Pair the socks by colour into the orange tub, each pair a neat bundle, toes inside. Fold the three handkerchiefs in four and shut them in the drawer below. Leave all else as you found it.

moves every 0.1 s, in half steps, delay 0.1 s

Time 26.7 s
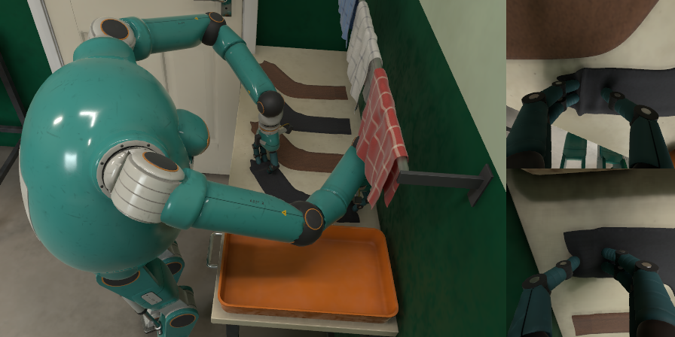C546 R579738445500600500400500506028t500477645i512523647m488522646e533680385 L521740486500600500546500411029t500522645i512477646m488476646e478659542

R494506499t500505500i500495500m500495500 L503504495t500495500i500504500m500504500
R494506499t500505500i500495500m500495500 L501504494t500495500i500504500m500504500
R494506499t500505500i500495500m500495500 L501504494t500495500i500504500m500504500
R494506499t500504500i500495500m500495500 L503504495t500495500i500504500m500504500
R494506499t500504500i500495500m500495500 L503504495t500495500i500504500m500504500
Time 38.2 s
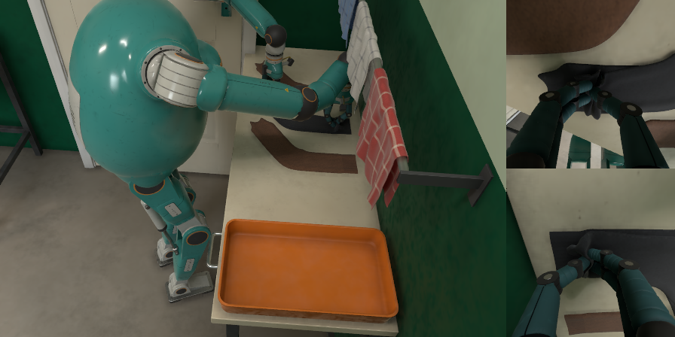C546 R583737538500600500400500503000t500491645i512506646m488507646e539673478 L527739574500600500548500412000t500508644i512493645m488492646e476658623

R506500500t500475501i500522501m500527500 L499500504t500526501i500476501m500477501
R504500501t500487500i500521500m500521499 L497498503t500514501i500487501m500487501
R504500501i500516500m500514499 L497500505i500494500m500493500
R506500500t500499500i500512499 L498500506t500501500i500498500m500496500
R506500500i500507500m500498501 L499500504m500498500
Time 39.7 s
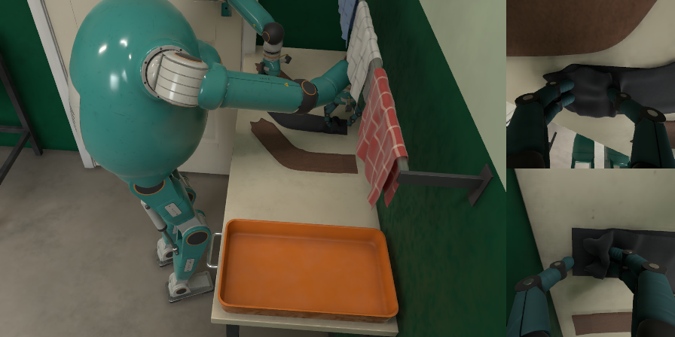C546 R588737538500600500400500503049t500466645i512533647m488531646e538671482 L525739578500600500548500412048t500533645i512468646m488468646e473657626

hold
hold
R501494498502500494500m500500501 L500498500t500496500i500504500m500504500
R499486498503500488500 L500494500t500495500i500505500m500505500
R495478495503500482500m500501500 L500490500t500495500
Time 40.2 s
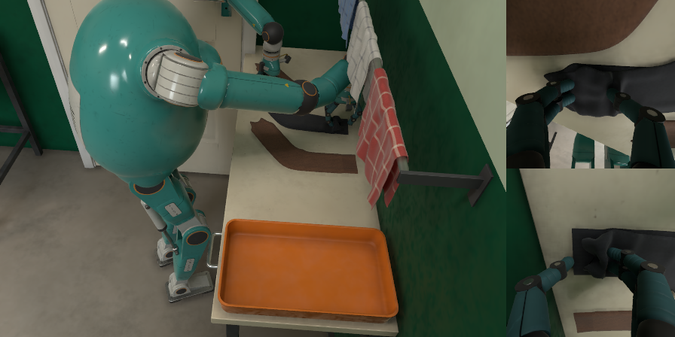C546 R588735537506600502400506503048t500466645i512531647m488531647e539672478 L525738578500600500548500412041t500529645i512471646m488472646e473657626

R491470494504500478500 L501488498t500496499
R490472491506500479500i500501500 L501490498t500488497i500509498m500509498
R489476487505500481500 L498494499t500482494i500514496m500514496
R487478480506500485500 L498496501t500503501i500500501m500499500
R483478471505500487500 L499496502m500494502
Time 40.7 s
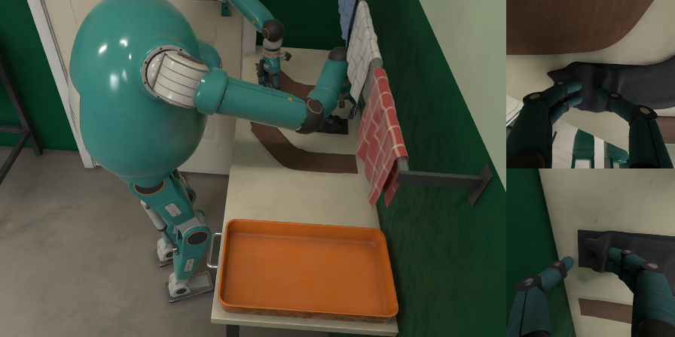C546 R585728534525597506403525504049t500466645i512532647m488532647e542674462 L525736578500600500548500412024t500520643i512479645m488479645e473655626

R480482458505500489500 L499496504i500493502
R476484448505500489500 L497496503
R474484440505500489500 L497496503
R471484435505500489500 L498498506
R471488435503500490500 L498498506
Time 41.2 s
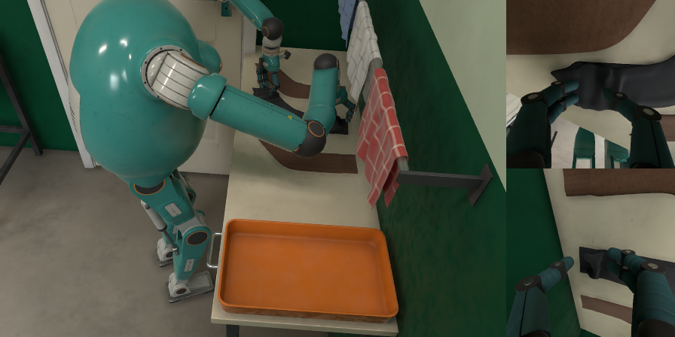C546 R579723520535593511406535505049t500466645i512532647m488532647e540676441 L524735579500600500548500412036t500527645i512474647m488474647e472655627

R472492439502500492500 L497498505
R478496451503500495500
R486498465501500496500 L499500504
R494498482501500498500
hold
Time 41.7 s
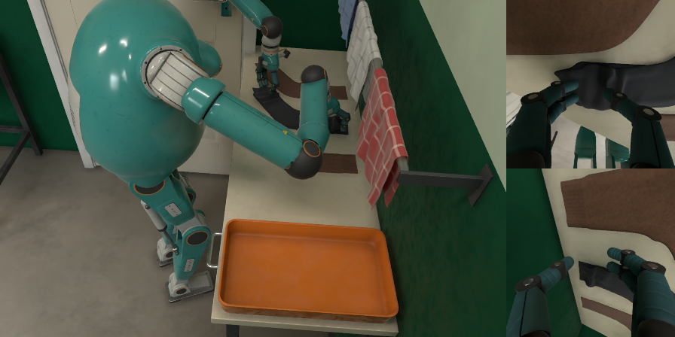C546 R574722508541590512409540505049t500466645i512532647m488532647e536675427 L524735580500600500548500412036t500527645i512474647m488474647e471654628

L500502500
hold
hold
L498508501
L497518505
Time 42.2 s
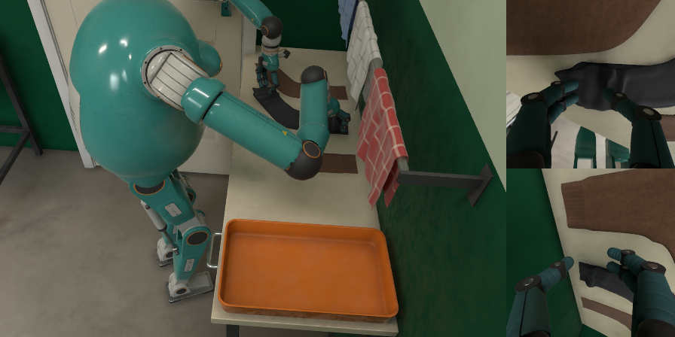C546 R574722508541591512409540505049t500466645i512532647m488532647e536675427 L524737580500600500548500412036t500527645i512474647m488474647e471655628

L496524507
L497522505
L498512501
hold
hold
Lt500496500i500504500m500503500
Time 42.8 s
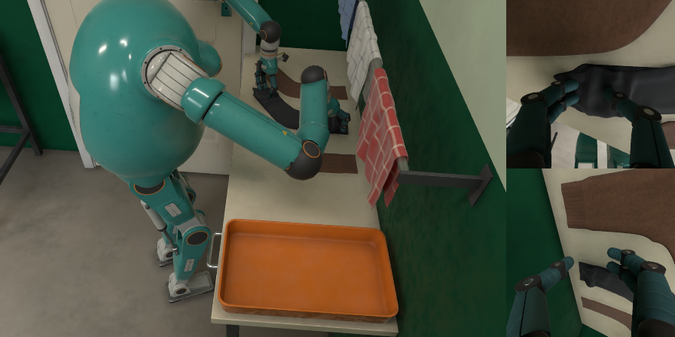C546 R574722508540591512409540505049t500466645i512532647m488532647e536675427 L523740581500600500548500412035t500527645i512475646m488475646e470657628

L501502496m500504500
L502502494t500495500i500504500m500504500
L503502495t500495500i500504500m500504500
L503502495t500496500i500504500m500504500
L502502494t500495500i500504500m500504500
L501502496t500495500i500504500m500504500
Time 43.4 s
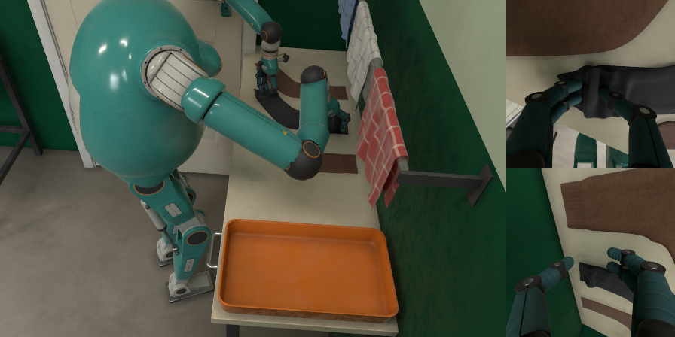C546 R574722508540591512409540505049t500466645i512532647m488532647e536675427 L524740580500600500548500412022t500520645i512481646m488481646e471657627

L503502497t500495500i500504500m500504500
L503502495t500495500i500504500m500504500
L502502494t500495500i500504500m500504500
L501502496t500495500i500504500m500504500
L503502497t500495500i500504500m500504500
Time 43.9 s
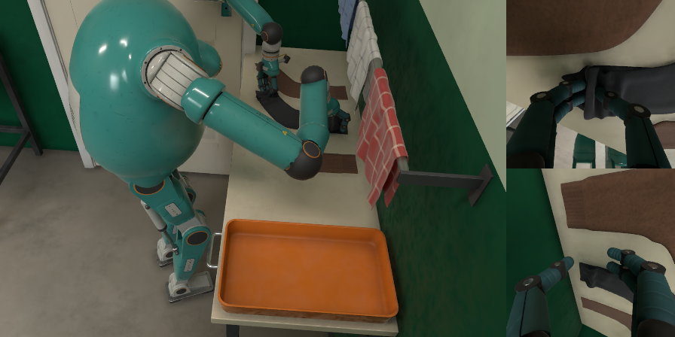C546 R574722508540591512409540505049t500466645i512532647m488532647e536675427 L524740578500600500548500412010t500513645i512486646m488486646e472657626

L503502495t500495500i500504500m500504500
Lt500495500i500505500m500504500
L501504498t500495500i500505500m500504500
L501504498t500494500i500506500m500505500
Lt500499499i500507499m500505500
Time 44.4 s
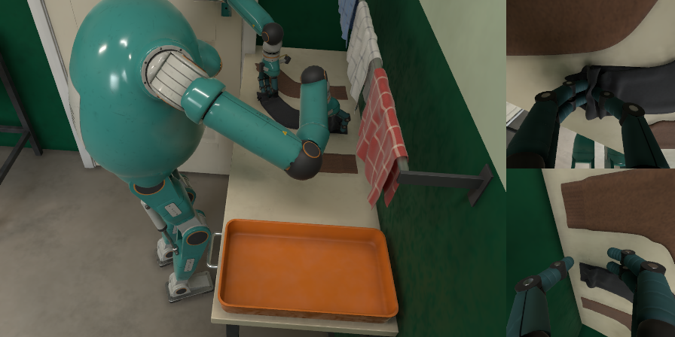C546 R574722508541591512409540505049t500466645i512532647m488532647e536675427 L525740578500600500548500412003t500509646i512489647m488489647e473657626

Li500503499m500506500
L500504500m500507499
L501498498502500501500m500508499
L501492496505500503500m500508499
L503482495507500504500t500493497i500506498m500506497
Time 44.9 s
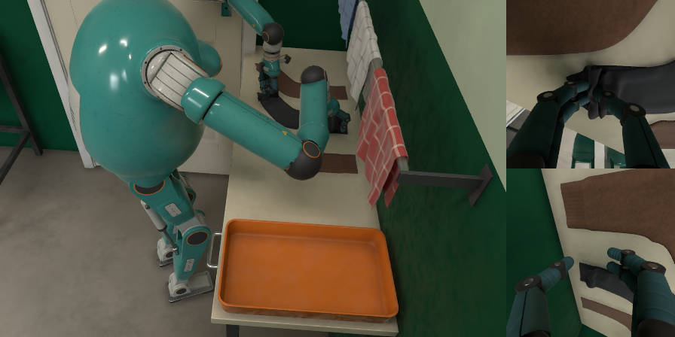C546 R574722508540591512409540505049t500466645i512532647m488532647e537675427 L525738577498600503548503412002t500512646i512490647m488494648e474657625

L504476493507500504500t500484493i500512495m500511494
L504476491509500504500t500477488i500518492m500517490
L505478489511500505500t500476487i500518491m500519490
L506480485511500507500e529480475
L508482484511500507500
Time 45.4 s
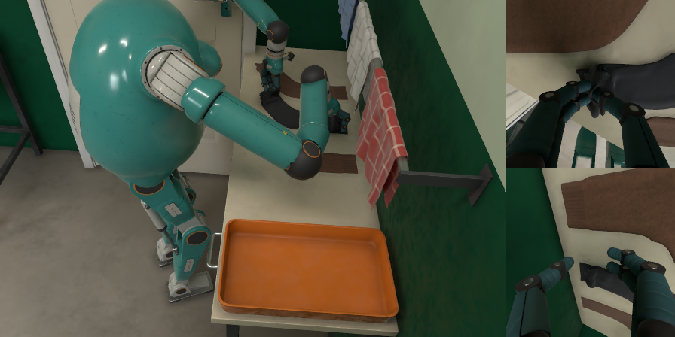C546 R574722508541591512409540505049t500466645i512532647m488532647e537675427 L527732574494599512547513413000t500509646i512493646m488495647e480652620

L511484482513500507500
L509486480513500505500
L509486480511500505500
L509488482509500504500
L508492486507500504500
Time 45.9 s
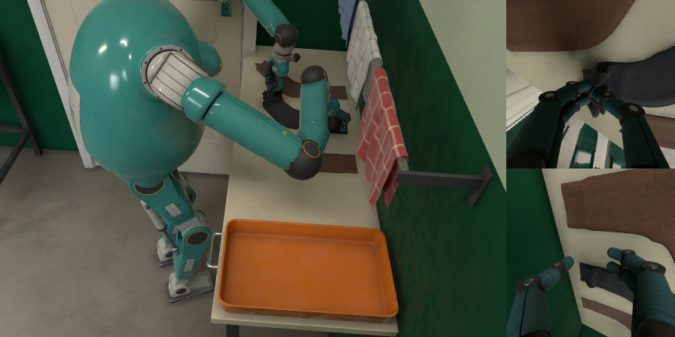C546 R574722508541591512409540505049t500466645i512532647m488532647e537675427 L529728570489597521547524415000t500509646i512493646m488495647e488650611

L505496489
L503500495502500501500
hold
hold
hold
L502500494503500503500
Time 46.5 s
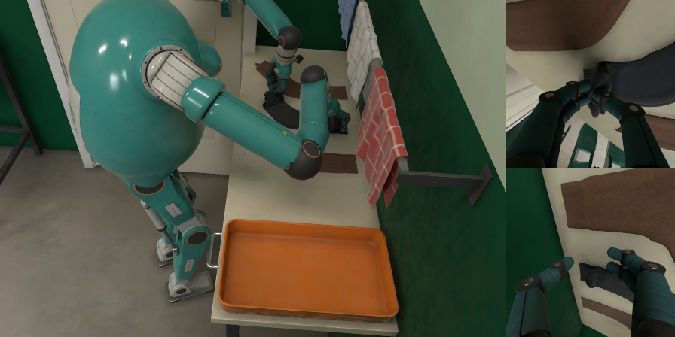C546 R574722508541591512409540505049t500466645i512532647m488532647e536675427 L530728569488597523546526415000t500509646i512493646m488495647e489650609

L505500487505500503500
L511504480509500504500
L512506476513500507500
L513506472513500507500
L513508474513500505500
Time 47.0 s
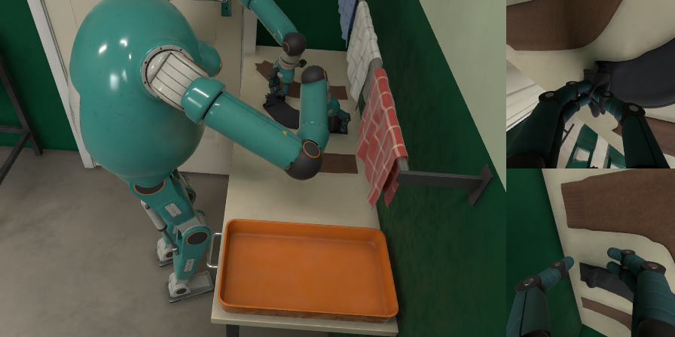C546 R574722508540591512409540505049t500466645i512532647m488532647e536675427 L532729564483594531545535418000t500509646i512493646m488495647e495651598

L512510478513500505500
L511512480513500505500
L511516480513500505500
L509518480511500505500
L506518483509500504500
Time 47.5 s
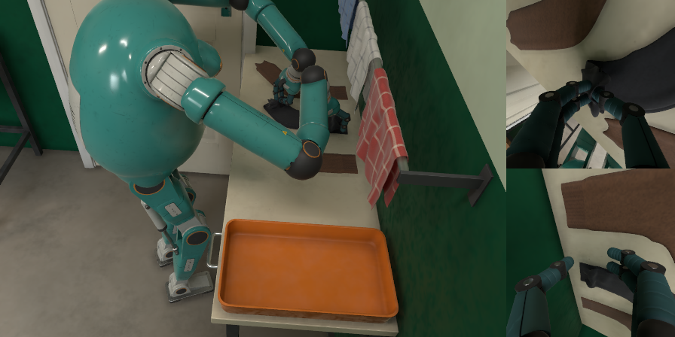C546 R574722508541591512409540505049t500466645i512532647m488532647e537675427 L535732558478588542543547423000t500509646i512493646m488495647e500655583

L505518487507500504500
L504516491505502503500
L504510493506502502500
L501506496
L500502500500500500500
